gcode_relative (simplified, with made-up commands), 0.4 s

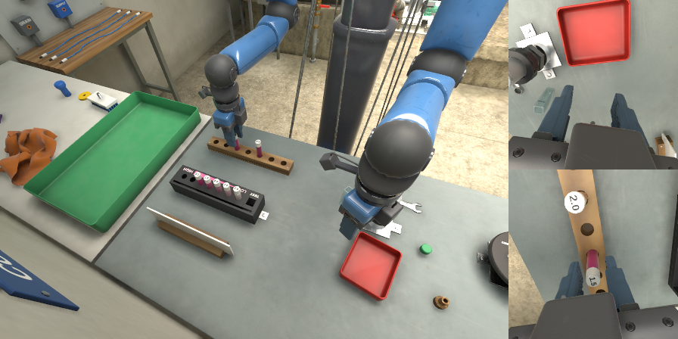R 321 -215 78, 0 0 -100, 100 8 0, 31. L 459 183 141, 0 0 -100, 92 -39 0, 50. Base. Camera 732 153 624, -48 -37 -79, -51 86 -9

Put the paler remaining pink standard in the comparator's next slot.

T1 G91 G1 X-0.3 Y-0.3 Z-0.2 A0.0 B0.0 C0.0 S12.5
